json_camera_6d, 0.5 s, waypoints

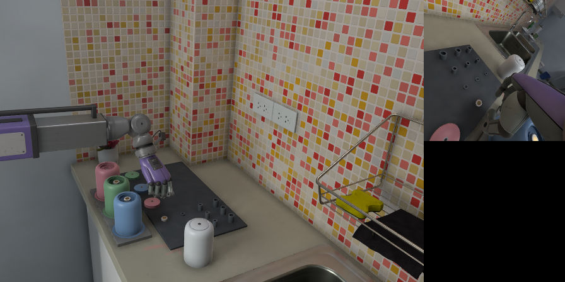R -165 172 1216, -14 87 48, 68 43 -59, 14, tips 17 25 104, 17 70 105, 6 36 87, -9 31 78, -18 32 70. Base. Camera 746, 5 -92 -40
{"arm": {"position": [-0.165, 0.172, 1.216], "rotation": [0.720, -0.243, 0.650, 0.680, 0.431, -0.593], "gripper": 0.014, "thumb": [0.017, 0.025, 0.104], "index": [0.017, 0.070, 0.105], "middle": [0.006, 0.036, 0.087], "ring": [-0.009, 0.031, 0.078], "little": [-0.018, 0.032, 0.070]}, "base": [0.000, 0.000, 0.000]}

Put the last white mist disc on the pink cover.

{"arm": {"position": [-0.155, 0.258, 1.249], "rotation": [0.721, -0.247, 0.648, 0.681, 0.426, -0.595], "gripper": 0.014, "thumb": [0.017, 0.025, 0.104], "index": [0.017, 0.070, 0.105], "middle": [0.006, 0.036, 0.086], "ring": [-0.008, 0.031, 0.077], "little": [-0.018, 0.033, 0.070]}, "base": [0.000, 0.000, 0.000]}
